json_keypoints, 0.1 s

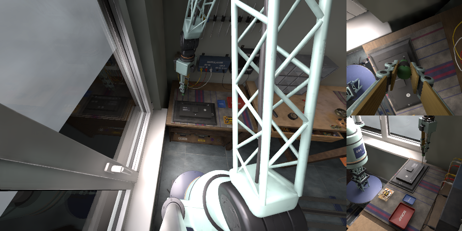R 715 197 248, 0 0 -100, 87 -49 0, 31. Camera 50 217 882, 54 5 -84, 9 -100 0
{"arm": {"points": [715.0, 197.1, 367.7, 692.9, 209.4, 247.7, 736.9, 184.6, 247.7]}}

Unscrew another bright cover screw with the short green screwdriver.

{"arm": {"points": [716.1, 196.7, 368.3, 709.5, 204.5, 248.3, 722.5, 188.8, 248.3]}}
